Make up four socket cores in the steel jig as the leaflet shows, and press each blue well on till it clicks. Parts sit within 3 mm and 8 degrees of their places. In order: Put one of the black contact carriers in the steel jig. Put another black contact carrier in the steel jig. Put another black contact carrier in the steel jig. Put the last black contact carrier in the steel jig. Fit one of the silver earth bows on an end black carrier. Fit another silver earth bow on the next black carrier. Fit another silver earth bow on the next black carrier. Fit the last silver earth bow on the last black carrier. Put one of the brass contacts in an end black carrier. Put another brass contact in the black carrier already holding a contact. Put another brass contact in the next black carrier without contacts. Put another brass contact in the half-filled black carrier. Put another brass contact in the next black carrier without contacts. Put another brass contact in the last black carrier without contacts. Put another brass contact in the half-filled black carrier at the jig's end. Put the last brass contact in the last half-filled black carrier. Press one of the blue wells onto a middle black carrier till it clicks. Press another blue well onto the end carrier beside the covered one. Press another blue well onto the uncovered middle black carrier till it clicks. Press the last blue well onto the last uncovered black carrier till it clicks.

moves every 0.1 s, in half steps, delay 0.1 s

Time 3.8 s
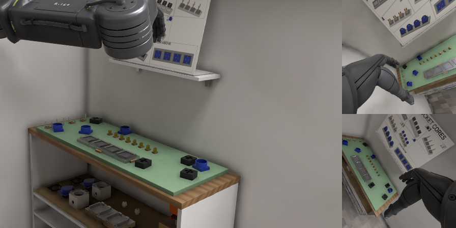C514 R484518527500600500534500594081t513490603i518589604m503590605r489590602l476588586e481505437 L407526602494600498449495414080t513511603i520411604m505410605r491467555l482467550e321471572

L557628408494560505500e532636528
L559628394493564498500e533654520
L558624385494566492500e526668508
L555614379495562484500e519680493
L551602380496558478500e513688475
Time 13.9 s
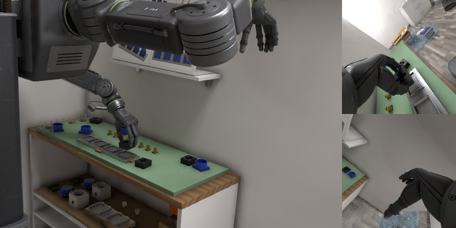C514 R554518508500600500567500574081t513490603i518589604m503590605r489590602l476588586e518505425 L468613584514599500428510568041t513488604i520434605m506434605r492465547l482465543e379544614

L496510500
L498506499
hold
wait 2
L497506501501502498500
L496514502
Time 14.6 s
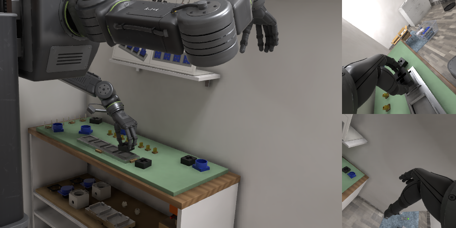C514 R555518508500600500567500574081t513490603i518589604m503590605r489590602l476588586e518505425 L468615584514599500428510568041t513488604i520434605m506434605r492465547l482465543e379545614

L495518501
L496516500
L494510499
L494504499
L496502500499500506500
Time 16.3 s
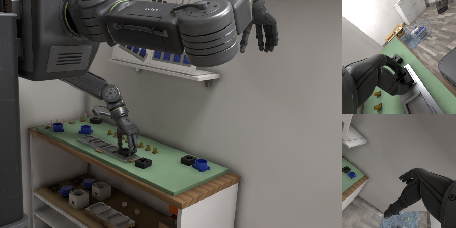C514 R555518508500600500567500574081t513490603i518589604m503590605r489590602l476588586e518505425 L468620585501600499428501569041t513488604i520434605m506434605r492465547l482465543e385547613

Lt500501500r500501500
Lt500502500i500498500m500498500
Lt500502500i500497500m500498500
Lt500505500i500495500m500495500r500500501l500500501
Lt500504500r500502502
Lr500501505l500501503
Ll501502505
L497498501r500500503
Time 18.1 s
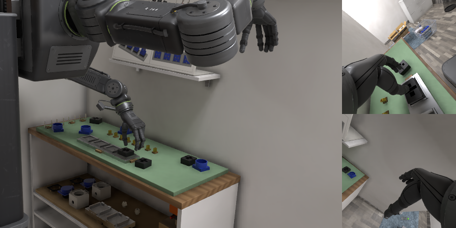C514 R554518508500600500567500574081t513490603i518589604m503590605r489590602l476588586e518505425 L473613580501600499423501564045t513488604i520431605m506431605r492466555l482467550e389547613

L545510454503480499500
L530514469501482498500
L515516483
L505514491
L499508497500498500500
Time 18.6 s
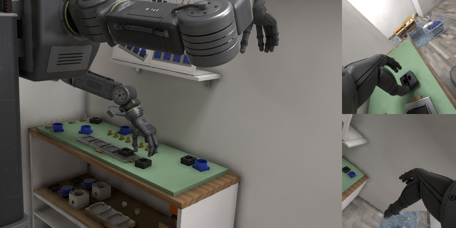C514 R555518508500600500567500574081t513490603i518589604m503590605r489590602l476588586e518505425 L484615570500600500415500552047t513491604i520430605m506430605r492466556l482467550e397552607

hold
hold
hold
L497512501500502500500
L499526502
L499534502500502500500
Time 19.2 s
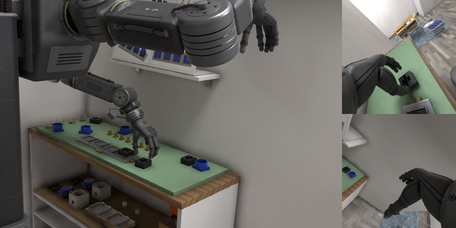C514 R555518508500600500567500574081t513490603i518589604m503590605r489590602l476588586e518505425 L485616570500600500414500551047t513491604i520430605m506430605r492466556l482467550e398553607

L498532499500502500500t500497500i500503500m500503500
L497524498t500495500i500505500m500505500
L497516498t500495500i500505500m500505500
Lt500495500i500505500m500505500
L497502501t500496500i500505500m500505500
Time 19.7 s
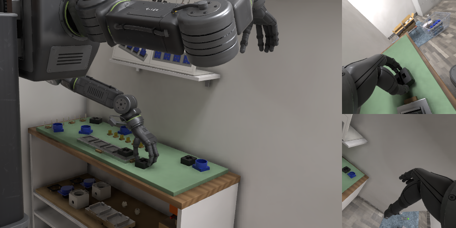C514 R555518508500600500567500574081t513490603i518589604m503590605r489590602l476588586e518505425 L485623570500600500415500553040t513487604i520435605m506434605r492466556l482467550e399555605

Lt500501500i500502500m500502500
Lt500495499i500502499m500502499r500500499l500500499
Lt501489498i499504499m500504498r500500498l500500498
Lt501483497i499506499m499506498r500500497
Lt501485497i499507499l501500498
Lt501485497i500508499m500508498r500500498l501500498
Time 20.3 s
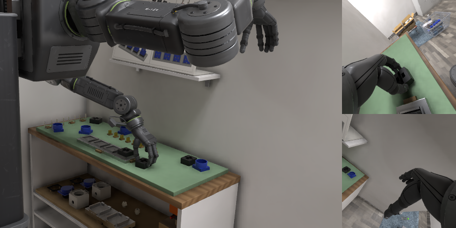C514 R555518508500600500567500574081t513490603i518589604m503590605r489590602l476588586e518505425 L485623570500600500415500553035t513485604i520436605m505437605r492466553l482467548e399555605

L498492499r500500498
L498486499r500500498l500500498
L497476501i499508499r500500498l500500498
L497470501500498500500
L493464505499490497500r499500498l500500498
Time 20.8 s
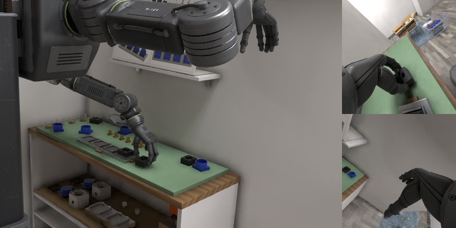C514 R555518508500600500567500574081t513490603i518589604m503590605r489590602l476588586e518505425 L485621570500600500415500553035t513485604i520437605m506437605r492467550l482467546e399555605

L485462510499480497500
L470464524498468496500
L455466538498460496500r500499499l500499499
L438472552498456496500
L427478562498456496500
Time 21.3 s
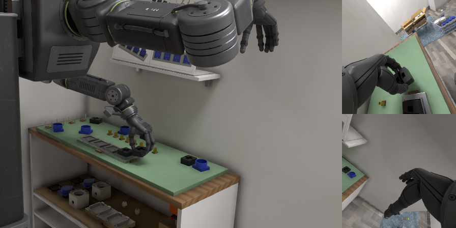C514 R555518508500600500567500574081t513490603i518589604m503590605r489590602l476588586e518505425 L480614574502600499407502535035t513485604i520437605m506437605r492466549l482466544e391554607

L421484568498456496500e401484507
L419490571496456495500r500499499l500499499
L418494573496454495500
L418498573498454496500
L417498572498454496500
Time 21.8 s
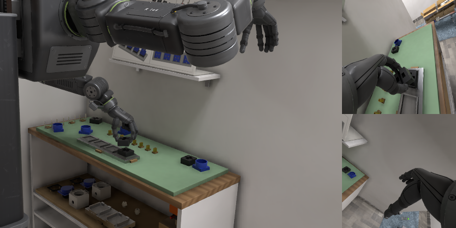C514 R555518508500600500567500574081t513490603i518589604m503590605r489590602l476588586e518505425 L464611589506600497400506503035t513485604i520437605m506437605r492465547l482465543e369551608

L417498572498456496500
L417498572498456496500r500499499
L419498571498456496500
L419498571498454496500
L420498569498454496500
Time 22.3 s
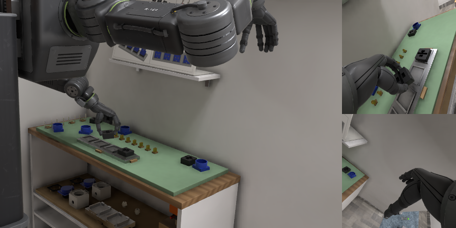C514 R554518508500600500567500574081t513490603i518589604m503590605r489590602l476588586e518505425 L447610604509600498405508470035t513485604i520437605m506437605r492464547l482465543e351545605

L422500566498456496500
L430502561498456496500
L438506554498456496500
L448510546499456497500e475492483
L460514532499458497500
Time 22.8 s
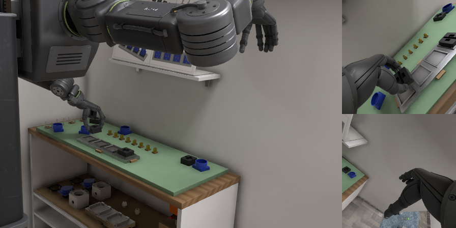C514 R554518508500600500567500574081t513490603i518589604m503590605r489590602l476588586e518505425 L433611617513599498420509441035t513485604i520437605m506437605r492464547l482465543e340539601

L472518521499464497500
L484518512499476497500
L491516504
L497512501
L498508499
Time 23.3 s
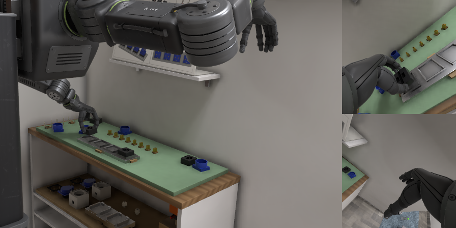C514 R554518508500600500567500574081t513490603i518589604m503590605r489590602l476588586e518505425 L428614622515599500433510426035t513485604i520437605m506437605r492464547l482465543e338541597

L499504497
hold
hold
L498500499
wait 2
L498504499
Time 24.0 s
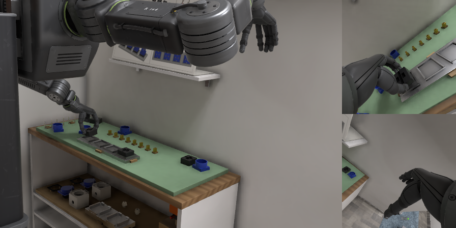C514 R554518508500600500567500574081t513490603i518589604m503590605r489590602l476588586e518505425 L428615621514599501433510426035t513485604i520437605m506437605r492464547l482465543e338542597

L497510498499500502500
L497514498
L497514498
L496510500
L494504499
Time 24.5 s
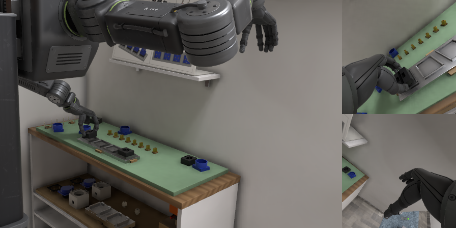C514 R554518508500600500567500574081t513490603i518589604m503590605r489590602l476588586e518505425 L428618621514599500433509426035t513485604i520437605m506437605r492464547l482465543e339543596

L496502500499500506500
L500502500499500513500
L505506499500500521500
L505508499499500522500
L504508498499500518500
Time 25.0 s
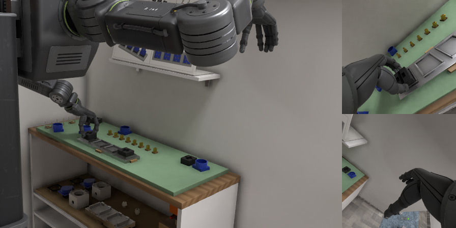C514 R554518508500600500567500574081t513490603i518589604m503590605r489590602l476588586e518505425 L428619621506600500432504426035t513485604i520437605m506437605r492464547l482465543e340544597

L501508498
hold
hold
L498500499
hold
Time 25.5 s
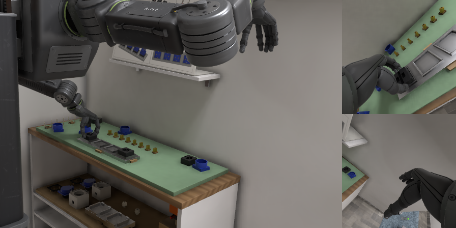C514 R554518508500600500567500574081t513490603i518589604m503590605r489590602l476588586e518505425 L428620621500600499432499426035t513485604i520437605m506437605r492464547l482465543e343546598

hold
hold
L498500499m499507499
hold
hold
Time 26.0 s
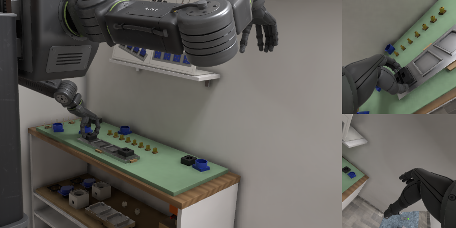C514 R554518508500600500567500574081t513490603i518589604m503590605r489590602l476588586e518505425 L428620621500600499432499426035t513485604i520437605m506437605r492464547l482465543e343546598

Lt500493499i500504499m500504499
Lt501500500i501500500m501500500
Lt500501500i500499500m500499500
Lt500501500i500498500m500498500
Lt500502500i499498500m500498500
Lt500502500i500497500m500497500
Lt500504500i500496500m500495500r500500502l500501503
Lr500501503
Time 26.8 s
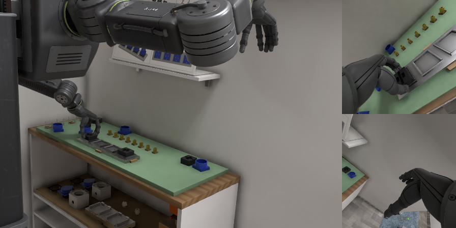C514 R554518508500600500567500574081t513490603i518589604m503590605r489590602l476588586e518505425 L428620621500600499432499426041t513488604i520434605m506434605r492464547l482465543e343546598

Lr500502506l501502505
Lr500500504l500500503
L500498500r500501503l500500503
Lr500500502l500500501
L498488499l500500501
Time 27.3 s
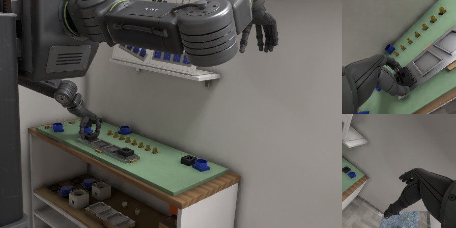C514 R554518508500600500567500574081t513490603i518589604m503590605r489590602l476588586e518505425 L428620621500600499432499426048t513491604i520431605m506430605r492465552l482466548e343546598

L498476499r500500502l500500501
L496462507500498500500
L497456521500492500500r500500502l501501501
L493460547500488500500
L491468578500482500500
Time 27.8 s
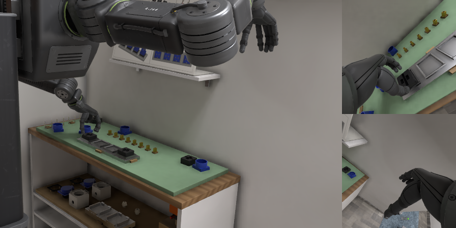C514 R554518508500600500567500574081t513490603i518589604m503590605r489590602l476588586e518505425 L428615623500600499433499425048t513491604i520431605m506430605r492466555l482467549e342543600

L488478604500480500500
L487488622501478498500
L486494628501478498500
L485498630503478499500
L484500630502480501500e543504525
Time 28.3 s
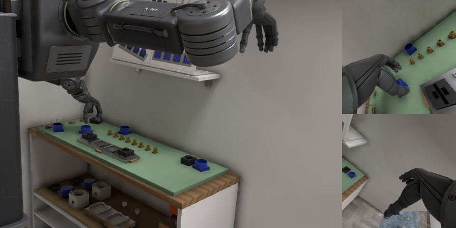C514 R554518508500600500567500574081t513490603i518589604m503590605r489590602l476588586e518505425 L427611641500600499443499418048t513491604i520431605m506430605r492466556l482467550e345541604

L486502628502480501500
L487502629502478501500
L487502626503478499500
L488504616503478499500
L488508600502478501500
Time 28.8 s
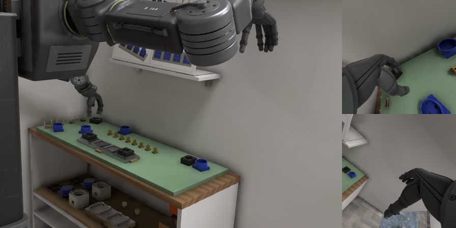C514 R554518508500600500567500574081t513490603i518589604m503590605r489590602l476588586e518505425 L424612671500600499458499409048t513491604i520431605m506430605r492466556l482467550e356542609

L491514578502480501500
L493520556503482502500
L494522534503486502500
L495518516
L498512503
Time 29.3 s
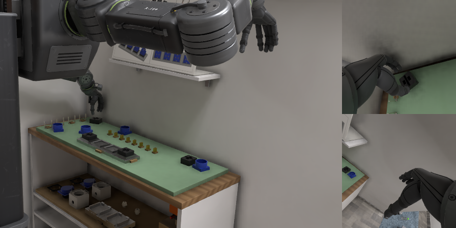C514 R554518508500600500567500574081t513490603i518589604m503590605r489590602l476588586e518505425 L422615688500600499471499404048t513491604i520431605m506430605r492466556l482467550e369545612

hold
hold
hold
hold
L499514497
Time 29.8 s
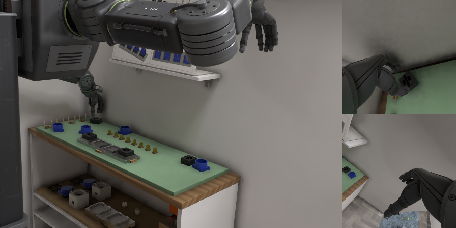C514 R554518508500600500567500574081t513490603i518589604m503590605r489590602l476588586e518505425 L422616688499600500473500404048t513491604i520431605m506430605r492466556l482467550e370546612

L498526496501498498500
L498534496
L497530498t500497500i500503500m500503500
L498524499t500495500i500505500m500505500
L498514499t500495500i500505500
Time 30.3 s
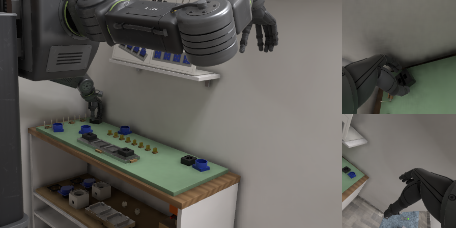C514 R554518508500600500567500574081t513490603i518589604m503590605r489590602l476588586e518505425 L422622688500600500473500404045t513490604i520432605m506431605r492466556l482467550e373548611

Lt500495500i500505500m500505500
Lt500496500i500505500m500505500
Lt500501500i500501500m500505500
Lt500498500i500501500m500501500
Lt500491499i499504499m500503499r500500499l500500499
Lt501484498i499506499m499505498r500500497l500500498
L498494499t501484497i499507499m499506498
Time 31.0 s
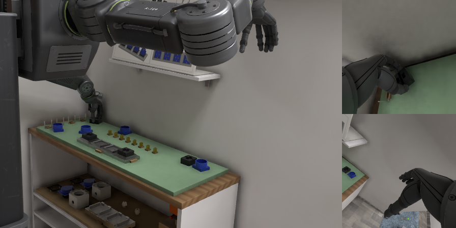C514 R554518508500600500567500574081t513490603i518589604m503590605r489590602l476588586e518505425 L422623688500600500473500404036t513486604i520437605m506437605r492466555l482467549e374549611

L498486499t501484497i499508499m500507498l501500498
L500476493500502500500m500508498r500500498l501499498
L504466481501506498500i499509498r500500498
L510462459500510496500r500500498l500500498
L522462430500514496500
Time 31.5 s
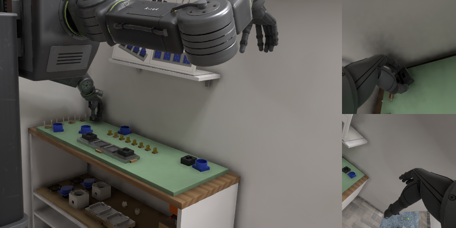C514 R554518508500600500567500574081t513490603i518589604m503590605r489590602l476588586e518505425 L423619687500600501472501404035t513485604i520437605m505437605r492466551l483467546e371548611

L532468401500516496500r499500498l500500498e435490485
L540476380500518496500
L544484368501518494500
L547488363500518493500i500508499m500507498r500499498l500499499
L548490361500518493500
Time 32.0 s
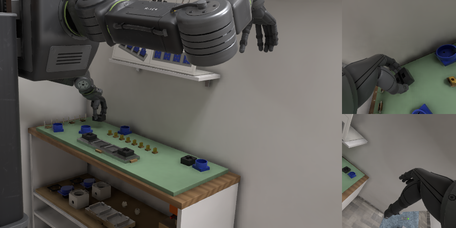C514 R554518508500600500567500574081t513490603i518589604m503590605r489590602l476588586e518505425 L430614665504600502461503408035t513485604i520438605m505438605r491466549l482467544e358546607

L547492363499518495500
L546494362499518495500
L546494362500518496500e494522475
L546494362501518494500
L547492363501518494500
